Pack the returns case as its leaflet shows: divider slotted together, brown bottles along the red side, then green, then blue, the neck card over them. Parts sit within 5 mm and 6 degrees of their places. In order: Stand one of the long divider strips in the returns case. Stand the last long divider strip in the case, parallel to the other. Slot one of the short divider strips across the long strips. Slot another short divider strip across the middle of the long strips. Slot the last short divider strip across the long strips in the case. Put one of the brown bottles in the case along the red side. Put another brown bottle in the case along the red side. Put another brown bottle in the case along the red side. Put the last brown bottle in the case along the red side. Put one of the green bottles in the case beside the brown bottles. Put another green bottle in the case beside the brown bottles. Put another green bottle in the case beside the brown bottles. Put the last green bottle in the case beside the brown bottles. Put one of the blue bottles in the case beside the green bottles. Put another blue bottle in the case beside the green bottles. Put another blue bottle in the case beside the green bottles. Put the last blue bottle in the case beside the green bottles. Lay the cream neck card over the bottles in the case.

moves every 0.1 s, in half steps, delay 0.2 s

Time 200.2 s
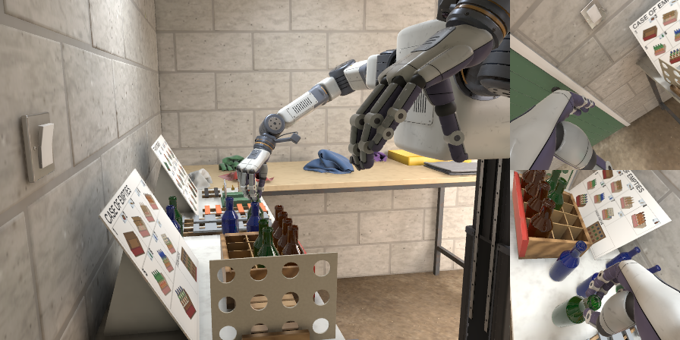C511 R498578576499600499439499421015t514531624i524560625m507561625r490540561l479540555e576493629 L542517374500600500599500513096t515512623i521394624m504394625r487393622l472396602e640499357

R500398497r500501497l500500498
R500376487e538506503
R502368473t504524491r500501498l500500498e518506501
R501380448500498500500e494500499
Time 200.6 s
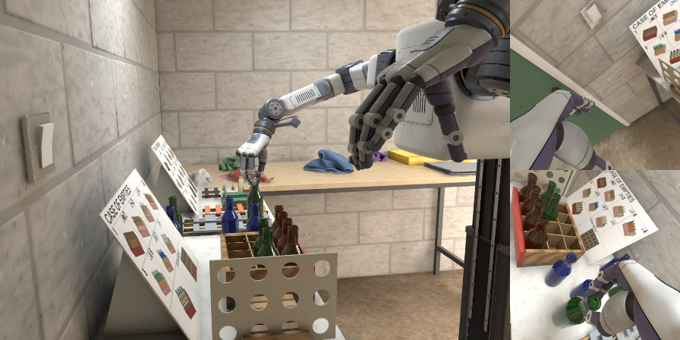C511 R498560575499600499438498421015t514531624i524560625m507561625r490541558l479541553e583493630 L542517374500600500599500513096t515512623i521394624m504394625r487393622l472396602e640500357

R501396422500494500500
R504420397499492498500r500501499l500501499
R506446383500492497500
R507464371500492500500
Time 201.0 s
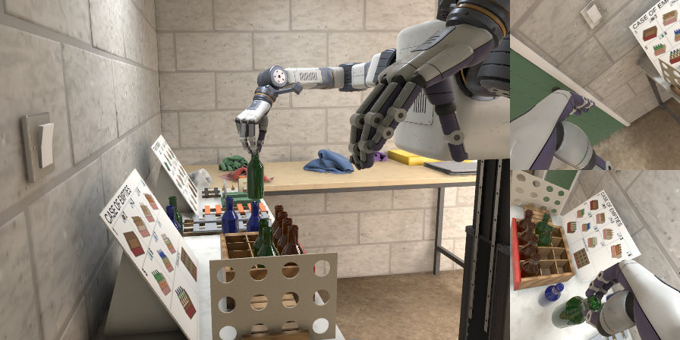C511 R498538560499600499441498419015t514531624i524560625m507561625r490541557l478541552e577492630 L542517374500600500599500513096t515512623i521394624m504394625r487393622l472396602e640500357

R506478367500492500500r499501499
R508486366498492501500e392460458
R507494368499492498500e389452445
R506516377497492500500
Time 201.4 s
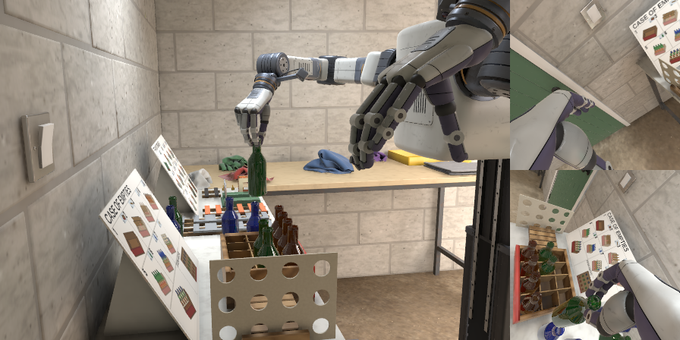C511 R500533533499600499446499416015t514531624i524560625m507561625r490542556l478542551e557485624 L542517374500600500599500513096t515512623i521394624m504394625r487393622l472396602e640499357

R505556398498494501500
R505576432
R503570469
R501546494t505524491r500501500
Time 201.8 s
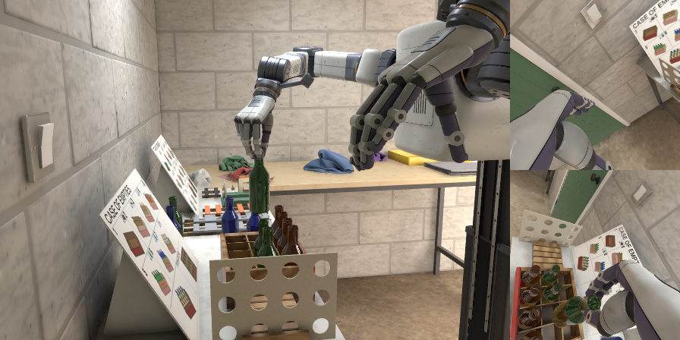C511 R501542512499600499449499414015t514531624i524560625m507561625r489542556l478542551e538481612 L542518374500600500599500513096t515512623i521394624m504394625r487393622l472396602e640500357

R503520503
R501504502500500500500
R500500500
hold
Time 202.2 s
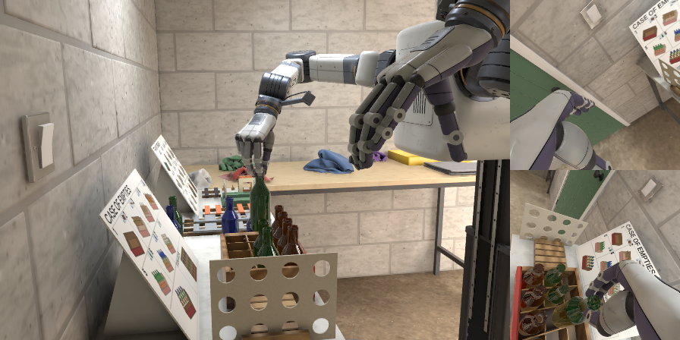C511 R501548511499600499449498414015t515531624i524560625m507561625r490543556l478542551e536484611 L542517374500600500599500513096t515512623i521394624m504394625r487393622l472396602e640500357

R498502501
R498514501
R499530498499500498500
R499544498
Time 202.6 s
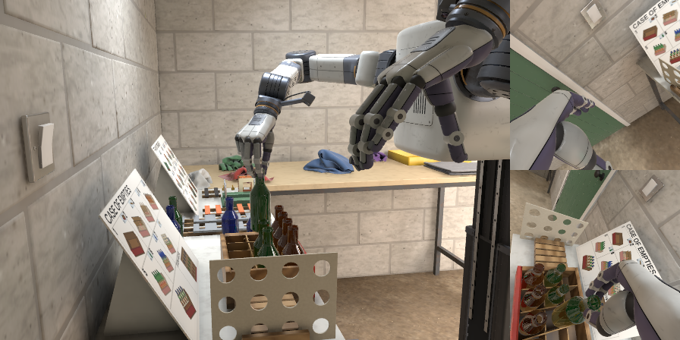C511 R501549511499600499449499414015t515531624i524560625m507561625r490543556l478542551e536485611 L542517374500600500599500513096t515512623i521394624m504394625r487393622l472396602e640500357

R500552500
R500564500e491524495
R500574500e488530492 Le500500500
R500578500e488536489
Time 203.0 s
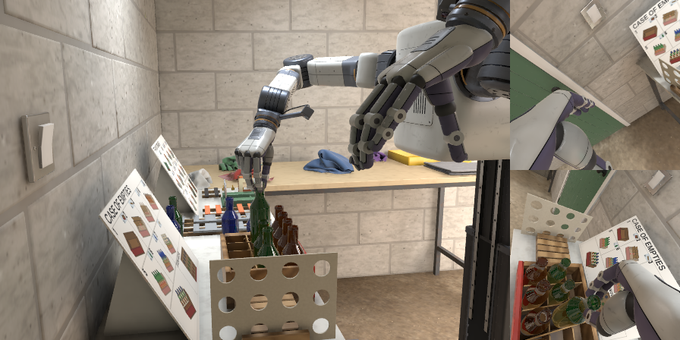C511 R501560511500600498449499414015t515531624i524560625m507561625r490543556l478542551e534489609 L542517374500600500599500513096t515512623i521394624m504394625r487393622l472396602e640500357

R500572500e492538493
R500550500e494526492
R500528500t504519494i498490497m499492497e496514495
R500510500t501506498i499497499m500497499
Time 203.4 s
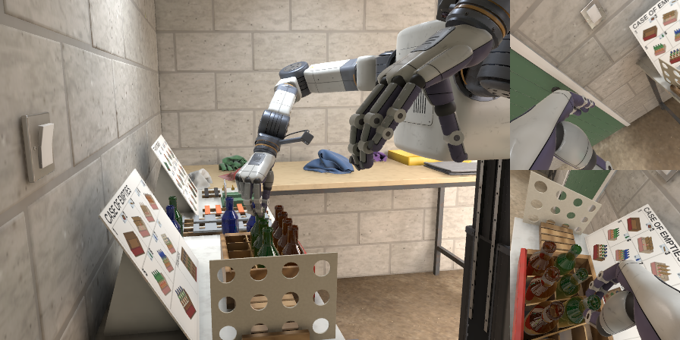C511 R501574511500600498449499414015t515531624i524560625m507561625r490543556l478542551e532496607 L542518374500600500599500513096t515512623i521394624m504394625r487393622l472396602e640500357

R501506502t500499500i500501500m500501500
Rt500497500i500503500m500503500
R500502500t500496500i500505500m500505500
Rt500494500i500508500m500507500r500498503l501498502
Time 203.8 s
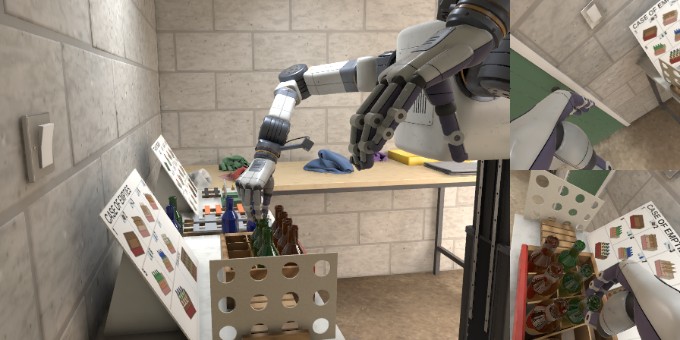C511 R501576511500600498449498414019t515528624i525562625m507563625r490543556l478542551e532497607 L542517374500600500599500513096t515512623i521394624m504394625r487393622l472396602e640500357

Rt500496500i499506500r500499503l501497503
Rt500499500r500498507l500498505
R498490501r500500504
R494472505r500500504l500500502
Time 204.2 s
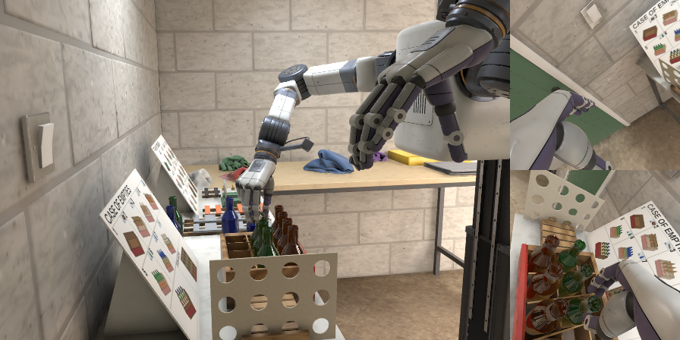C511 R501576511500600498449498414031t515524624i524569625m507570625r490541560l478539554e532497607 L542517374500600500599500513096t515512623i521394624m504394625r487393622l472396602e640500357

R473464524r500500502l501500502
R443472551500504500500r500500502
R418484574500506500500r500500502l501500502
R408494584500506500500l500500502
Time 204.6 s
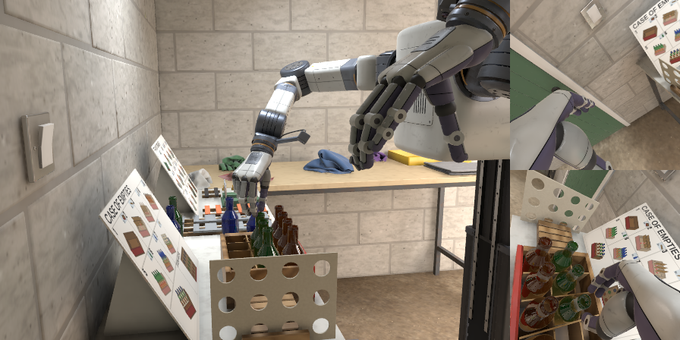C511 R497571514500600498449499414031t515524624i524570625m507570625r490541564l478539557e533494608 L542518374500600500599500513096t515512623i521394624m504394625r487393622l472396602e640500357

R402500589500506500500r500499501
R402500586500506500500e508500507
R402500586501506502500e498504501
R405500586501504502500e492510493
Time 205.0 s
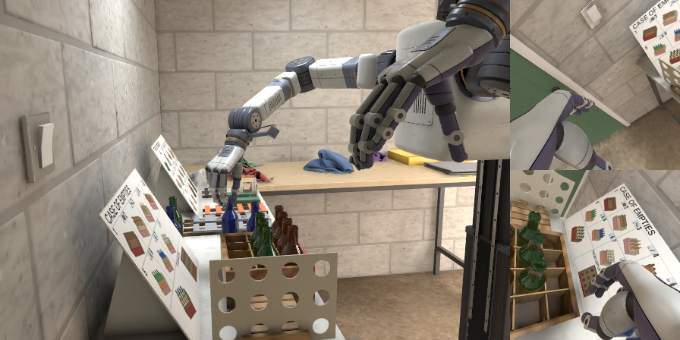C511 R475570533500600498445498417031t515524624i524570625m507570625r490541566l478539559e537491612 L542517374500600500599500513096t515512623i521394624m504394625r487393622l472396602e640500357

R405500586501504502500
R404500588500506500500
R405500584500506500500
R405500584501506502500
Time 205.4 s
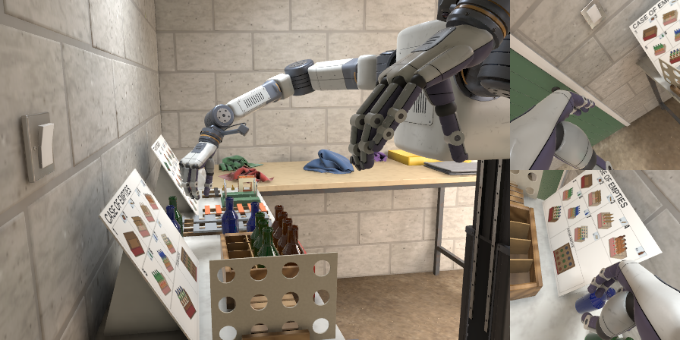C511 R456569551500600498442499419031t515524624i524570625m507570625r490540566l478539559e535494610 L542517374500600500599500513096t515512623i521394624m504394625r487393622l472396602e640500357

R420500572
R442500552501504502500
R467500529
R486500511
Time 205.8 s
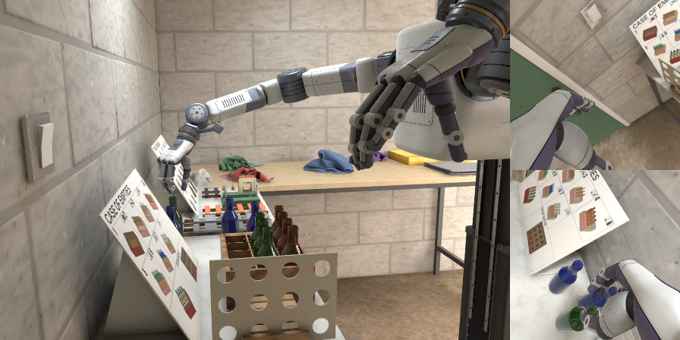C511 R439570566500600498439498421031t515524624i524570625m507570625r490540566l478539559e528499604 L542517374500600500599500513096t515512623i521394624m504394625r487393622l472396602e640500357

R498500504
hold
hold
R500510500e495498497
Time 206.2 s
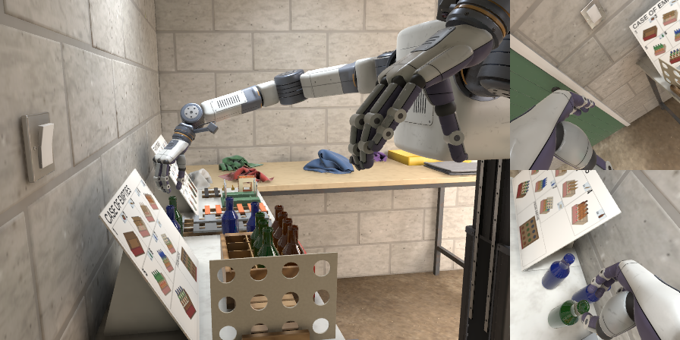C511 R438569568499600499439498421031t515524624i524570625m507570625r490540566l478539559e527500602 L542517374500600500599500513096t515512623i521394624m504394625r487393622l472396602e640500357

R498522501
R497532500
R497536500t500504501i500495500m500496501
R500534500
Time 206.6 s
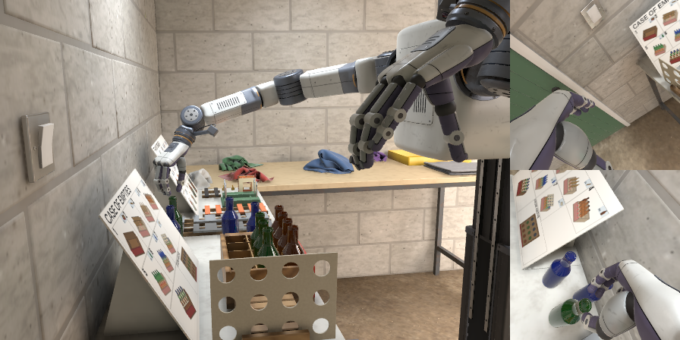C511 R437573568499600499439498421031t515524624i524570625m507570625r490540566l478539559e527501601 L542517374500600500599500513096t515512623i521394624m504394625r487393622l472396602e640499357

R501526502t500504500i500494500m500495500
R500516500t500506500i500494500m500494500
Rt500506500i500494500m500494500
R500502500t500500499i500499500m500494500
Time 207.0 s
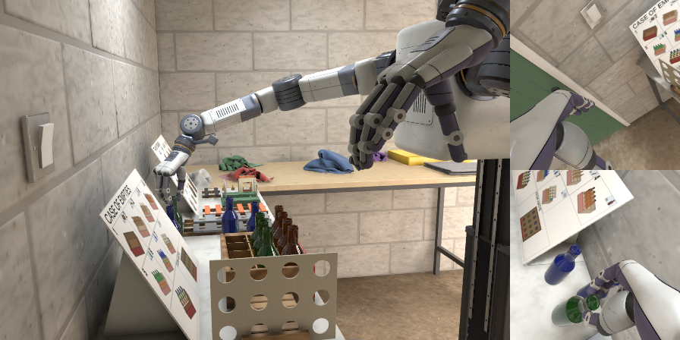C511 R437579568499600499439498421020t515529625i524564626m507564626r490540566l478539559e526504600 L542517374500600500599500513096t515512623i521394624m504394625r487393622l472396602e640499357

Rt501507498i499496499m500497499
R500504500t502517494i499492497m499494496r500500498l501501498
Rt503525492i498489496m499491495r500500497
Rt502519494i498491497m499493496r500500497l501501497
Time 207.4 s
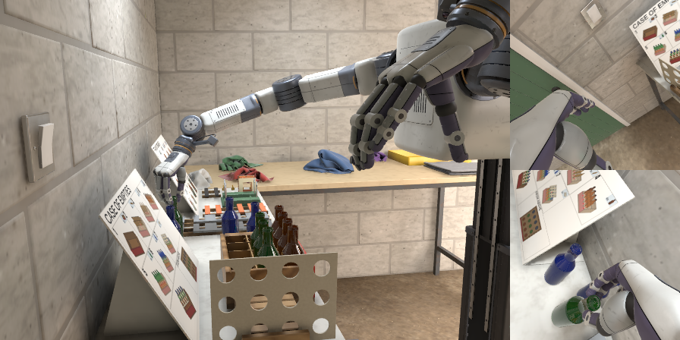C511 R437579568499600499439498421017t515529624i524562626m507562626r490540565l479539559e526504600 L542517374500600500599500513096t515512623i521394624m504394625r487393622l472396602e640499357

Rt502521493i498489496m500492496r500500497
R500500500t502521493r500500497l500500498
R500490500m500491496r500500497l500500498
R500474500t503522492r500500497l500500498
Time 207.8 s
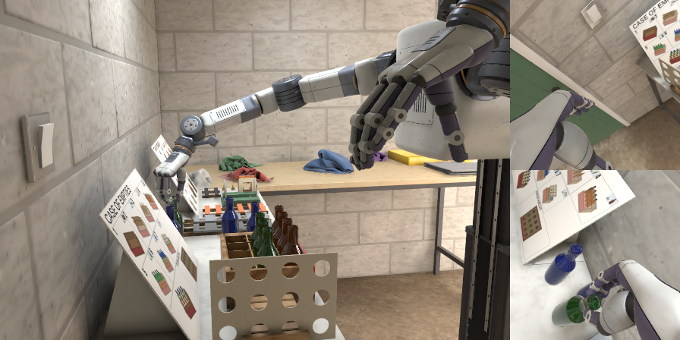C511 R437579568499600499439498421016t515531624i524562625m506562625r490540561l479540556e526504600 L542517374500600500599500513096t515512623i521394624m504394625r487393622l472396602e640499357

R503446497t503523492r500501497l500501498
R511414491i498488496m499490496l500501498e516452526
R525394483t504524491r500501498l500501498e526440536
R545394469t504525490i497487495m499489495r500501498l500501498e537438542
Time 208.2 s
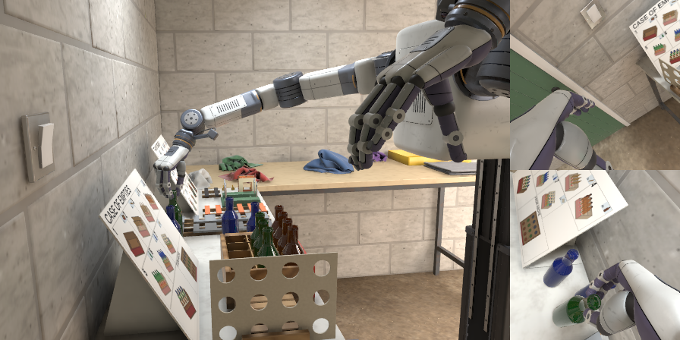C511 R438569567499600499439498421016t514531624i524561625m506562625r490541558l478541553e528499603 L542518374500600500599500513096t515512623i521394624m504394625r487393622l472396602e640499357

R565412456500496500500t504525491e547446542
R580434446500494500500m500489495r500501499
R591460437499492498500
R597478432499492498500
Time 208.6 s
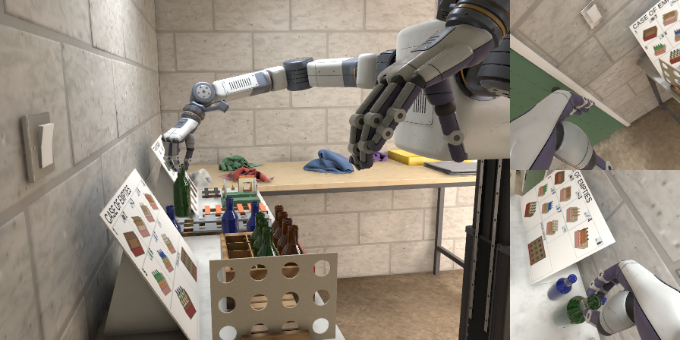C511 R450551559498600499440498420016t514531624i523562625m505562625r490542556l478542551e537488612 L542518374500600500599500513096t515512623i521394624m504394625r487393622l472396602e640500357

R600490430499492498500
R599496431499494498500
R599500431499494498500e524492514
R599500431500494500500e519490511
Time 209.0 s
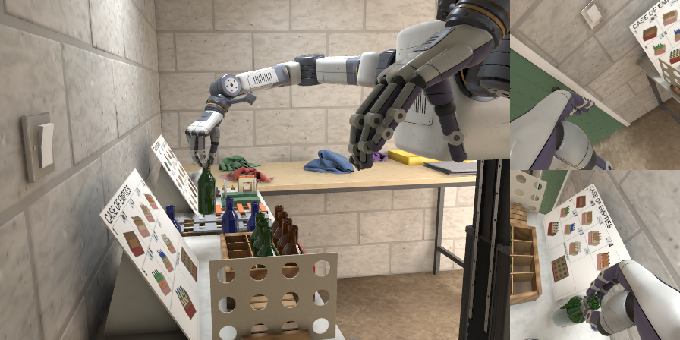C511 R468548546498600499444498417016t514531624i523562625m506562625r490542556l478542551e543486616 L542517374500600500599500513096t515512623i521394624m504394625r487393622l472396602e640500357

R599498431500494500500
R597500435499494498500
R583500444499494498500
R560500460
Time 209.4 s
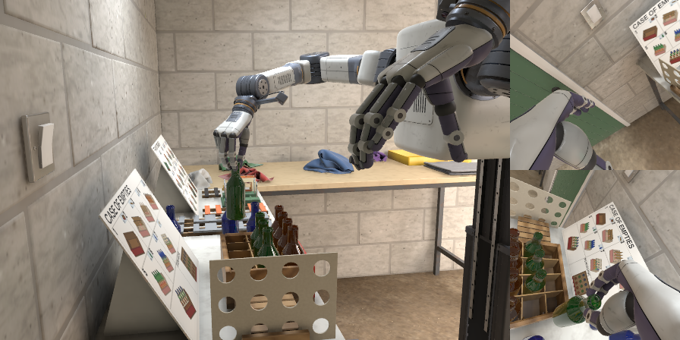C511 R491548531498600499448498415016t514531624i523562625m506562625r490542556l478542551e548485619 L542517374500600500599500513096t515512623i521394624m504394625r487393622l472396602e640499357

R532500477
R512500490
R503500497
hold
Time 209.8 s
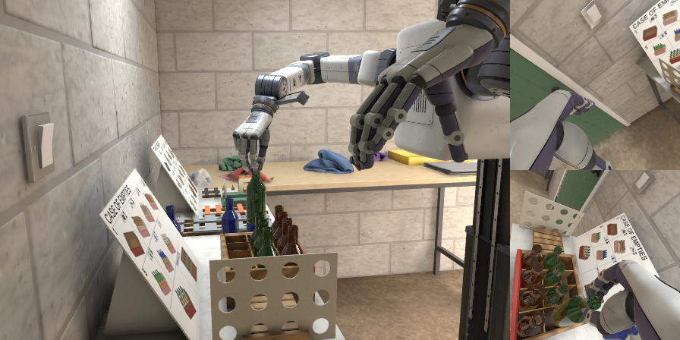C511 R499548525499600498449498414016t514531624i523562625m506562625r490542556l478542551e548485619 L542517374500600500599500513096t515512623i521394624m504394625r487393622l472396602e640499357

hold
R500516500500500497500
R499534498501500494500
R499546498
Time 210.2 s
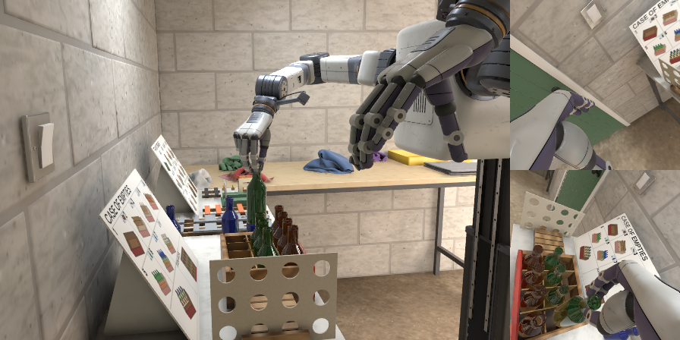C511 R499549525499600498449498414016t514531624i523562625m506562625r490542556l478542551e547486619 L542517374500600500599500513096t515512623i521394624m504394625r487393622l472396602e640499357

R498552501e487508490
R498564501
R500574500
R502576499
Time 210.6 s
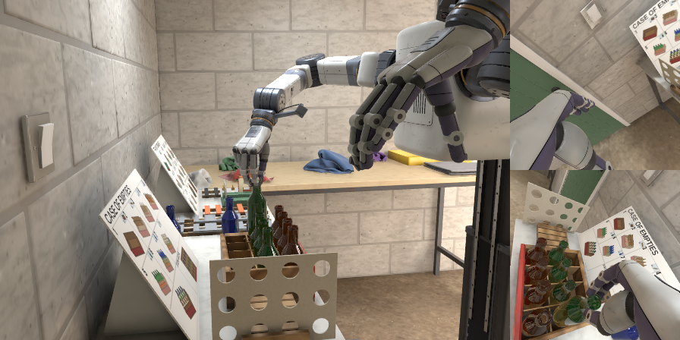C511 R499560525501600499449500414016t514531624i523562625m506562625r490542556l478542551e544488617 L542518374500600500599500513096t515512623i521394624m504394625r487393622l472396602e640500357

R501572502
R500550500
R500528500t502519494i499489497m500492497
R500510500t501506498i500496499m500497499
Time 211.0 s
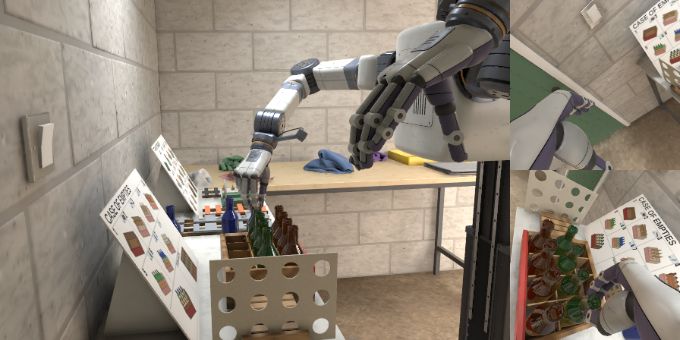C511 R499575525502600499449500414016t514531624i523562625m506562625r490542556l478542551e541493615 L542517374500600500599500513096t515512623i521394624m504394625r487393622l472396602e640500357

R500504500t500499500i500501500m500501500
Rt500497500i499503500m500503500
R500502500t500496500i500505500m500505500
Rt501494500i500507500m500507500r500500503l501498502
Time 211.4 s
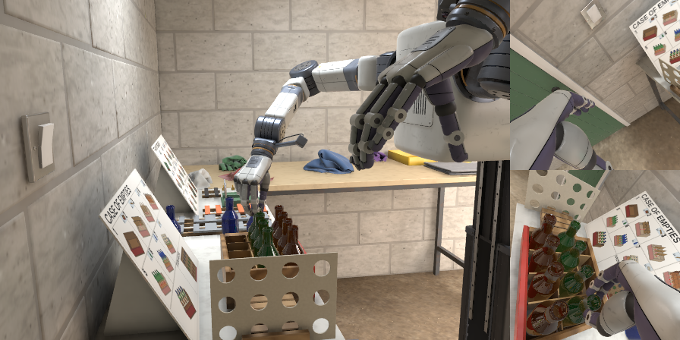C511 R499576525501600499449499414020t514529624i524563626m506563625r490542556l478542551e541494615 L542517374500600500599500513096t515512623i521394624m504394625r487393622l472396602e640500357

Rt501496500i500505500m500505500r500499504l500499503
Rr500498507l500498506
R500490500l500500504
R500472500r500500504
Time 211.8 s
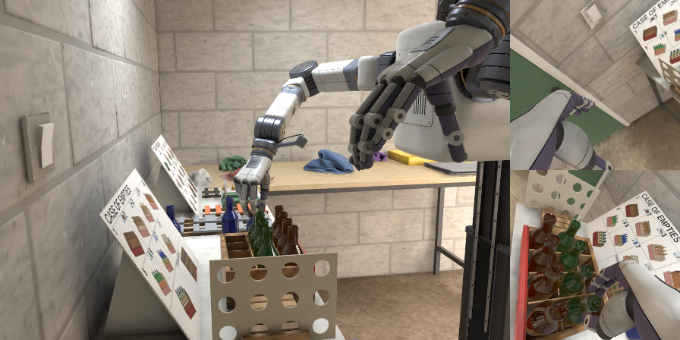C511 R499576525501600499449499414031t515524624i524570626m506570625r490541561l478540555e541494615 L542517374500600500599500513096t515512623i521394624m504394625r487393622l472396602e640500357

R500452516500498500500r500500502l501500502
R498438540500492500500t500501500r500500502l500500502
R498452571498488501500e566480537
R495492596500484503500l500499501
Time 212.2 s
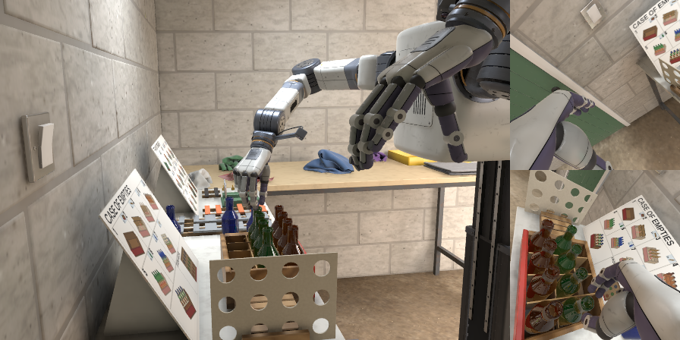C511 R499568528501600499451500413031t515524624i524570626m506570625r490540565l479540558e546491618 L542518374500600500599500513096t515512623i521394624m504394625r487393622l472396602e640500357

R495522596500484503500
R496530572501488502500l501499501
R496518539500492500500
R497508515
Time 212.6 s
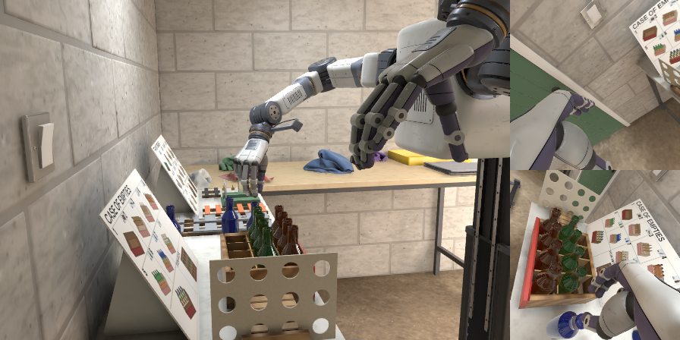C511 R498569546499600498460498408030t515524624i524570626m506570625r490540566l479539559e558491624 L542517374500600500599500513096t515512623i521394624m504394625r487393622l472396602e641499357

hold
hold
hold
R498510501
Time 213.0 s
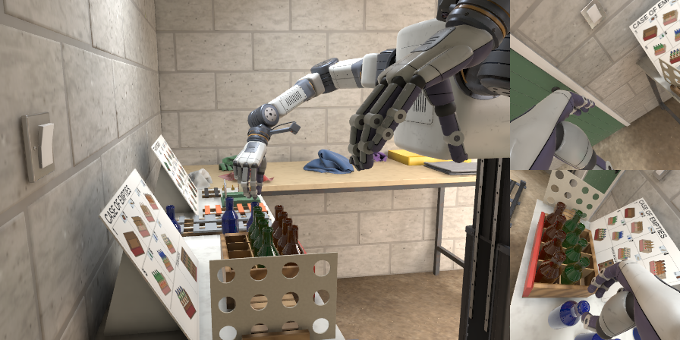C511 R498570548500600498461498408030t515525624i524570626m506570625r490540566l479539560e559491625 L542518374500600500599500513096t515512623i521394624m504394625r487393622l472396602e641499357

R498520501501500502500
R498530501
R501536502t500504500i500494500m500495500
R501534502
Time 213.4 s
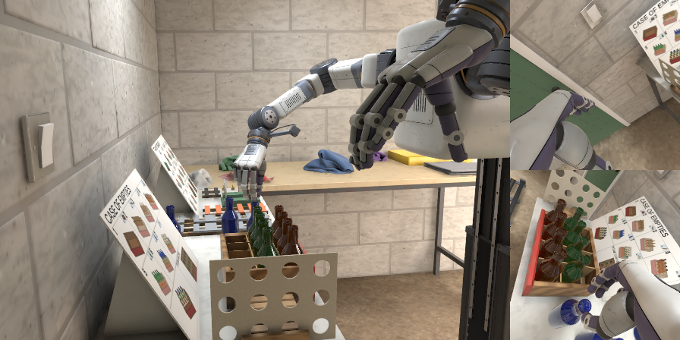C511 R497573548499600499461498408030t515525624i524570626m506570625r490540566l479539560e558492624 L542517374500600500599500513096t515512623i521394624m504394625r487393622l472396602e641499357

R500526500t500504500i500494500
R500516500t500504500i500494500m500495500
R500508500i500494499
Rt500499500i500499499m500495500
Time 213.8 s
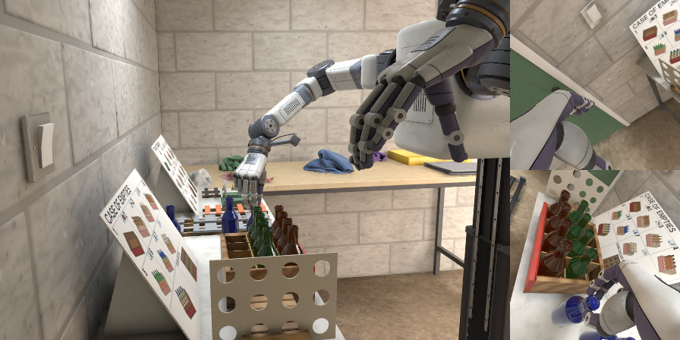C511 R498579548499600499461498408020t515529624i524563626m506564625r490540566l479539560e556493623 L542517374500600500599500513096t515512623i521394624m504394625r487393622l472396602e641499357

R500502500t500505499i499496499m500499499
Rt502516495i498492497m500495497r500500498l500500498
Rt502524492i498489497m500492496r500500497
Rt502518494i499491497m500493497l501500497
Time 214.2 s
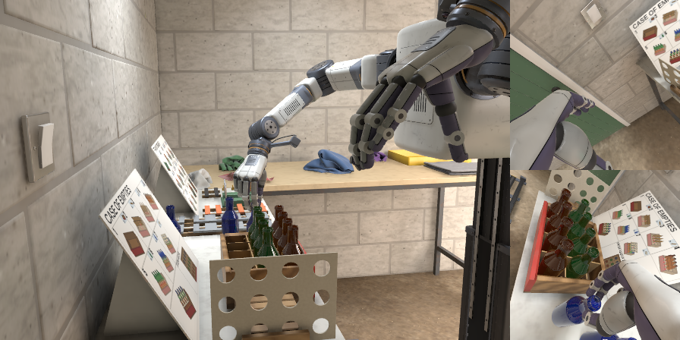C511 R498579548499600499461498408017t515530624i524561625m506562625r490540565l479539559e556493623 L542517374500600500599500513096t515512623i521394624m504394625r487393622l472396602e641499357

Ri499490497m500492497r500500497l501501497
Rt502518495i498490497r500500497
R500490500l500500498
R500472500t502518494r500500497l500500498
R500442500l500500498
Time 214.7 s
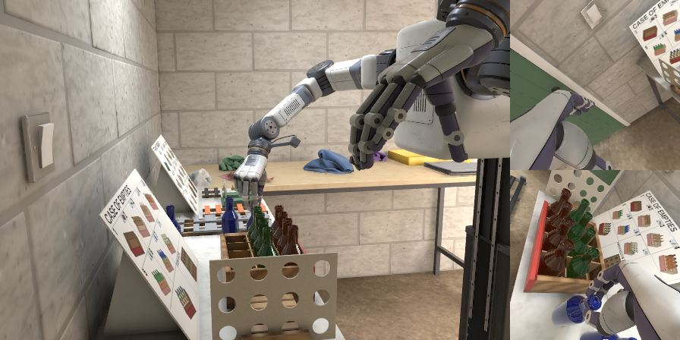C511 R498579548499600499461498408016t515531624i524561626m506562625r491540561l479540555e556493623 L542517374500600500599500513096t515512623i521394624m504394625r487393622l472396602e641499357

R500408500t502519493i498489496m500491496r500501497l500501498
R499382496t502521493i498487496m499490496l500501498
R500374490t502523491i498486495m499489495r499501498
R498380476r499501499l500501499
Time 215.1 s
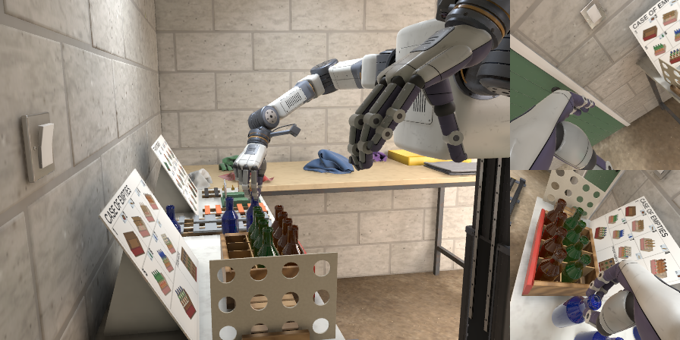C511 R497565548499600499461498408016t515531624i524561626m506562625r491541558l479540553e562491626 L542517374500600500599500513096t515512623i521394624m504394625r487393622l472396602e641499357

R495386455l500501499e478472489
R491404431i497487495r500501499e450462479
R489426406e424458463
R488454386e409456450
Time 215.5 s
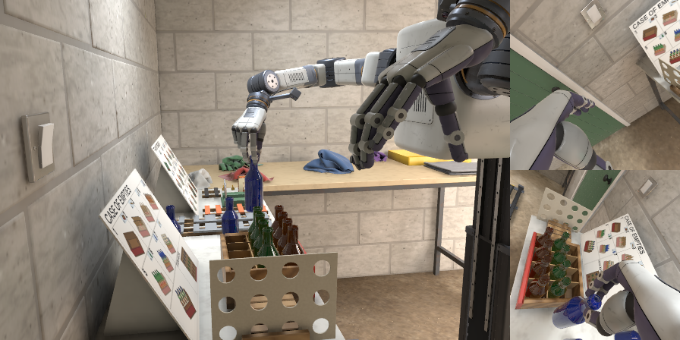C511 R497541542499600499461498408015t515531624i525561626m505562625r490542557l478541551e558485624 L542517374500600500599500513096t515512623i521394624m504394625r487393622l472396602e640499357

R486478378e403458440
R487494375e400458424
R487502375e404466415
R487506375e409470406
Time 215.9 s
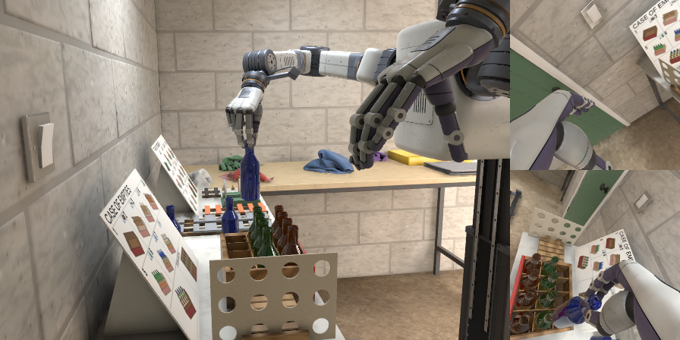C511 R494532519499600499461499408015t515531624i524561626m505562625r490542556l478542551e539477612 L542517374500600500599500513096t515512623i521394624m504394625r487393622l472396602e640499357

R487510375e417476400
R488528386e428490404
R490556405e440514415
R493570437e457524437
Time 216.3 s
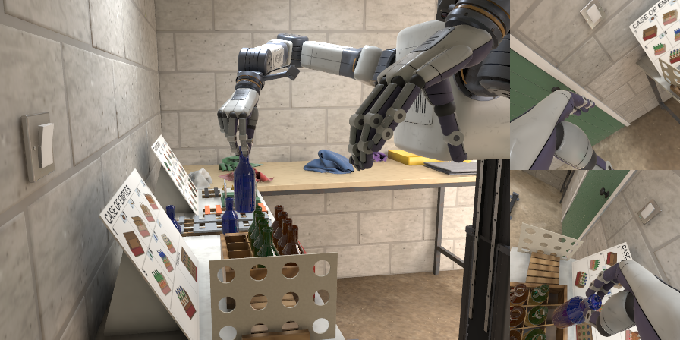C511 R492534493500600499461499408015t515531624i524561626m505562625r490542556l478542551e521472591 L542517374500600500599500513096t515512623i521394624m504394625r487393622l472396602e640499357

R495564471
R498542494
R500518503
hold
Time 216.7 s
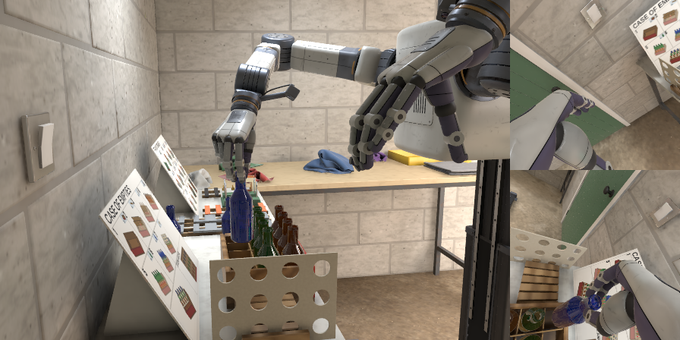C511 R490547481500600499461499408015t515531624i524561626m505562625r490542556l478542551e515476582 L542518374500600500599500513096t515512623i521394624m504394625r487393622l472396602e640499357

R501500502
hold
R500502500499500498500
R500516500497500497500
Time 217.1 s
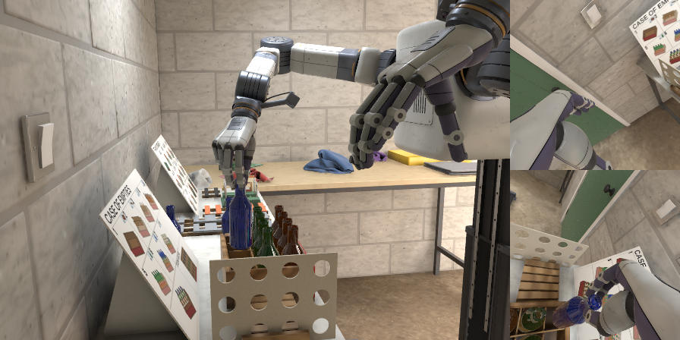C511 R491548481499600499461498408015t515531624i524561626m505562625r490542556l478542551e515477583 L542517374500600500599500513096t515512623i521394624m504394625r487393622l472396602e640499357

R500532500496500498500
R500546500
R500552500499500498500
R502564499e491530489
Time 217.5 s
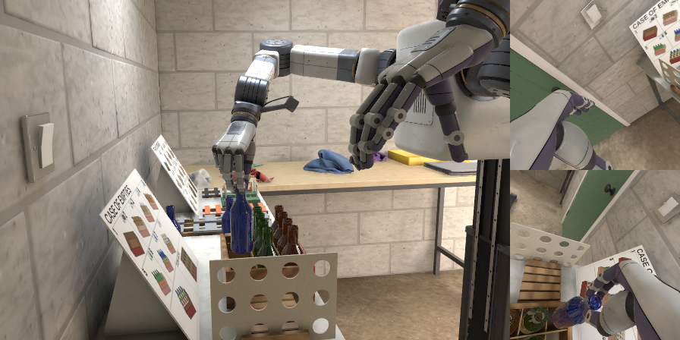C511 R491552481500600497461497408015t515531624i524561626m505562625r490542556l478542551e514481583 L542517374500600500599500513096t515512623i521394624m504394625r487393622l472396602e640499357

R500574500
R500578500
R500572500
R500550500
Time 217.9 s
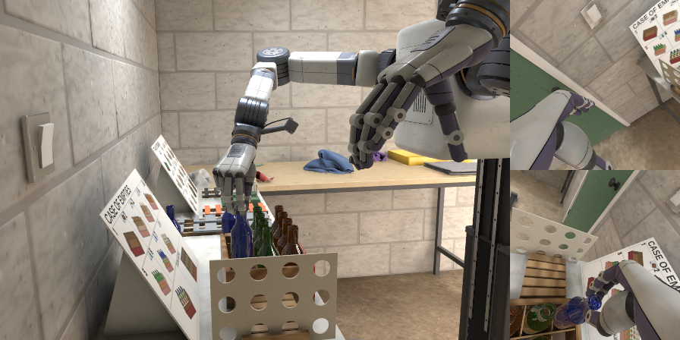C511 R491567481501600497461498408015t515531624i524561626m505562625r490542556l478542551e512489580 L542517374500600500599500513096t515512623i521394624m504394625r487393622l472396602e640499357

R500528500t502518495i498490497m500492497r500501500
R500510500t500506499i499497499m500497499
R502504499t500499500i500501500m500501500r500499500
Rt500497500i500503500m500503500r500499500
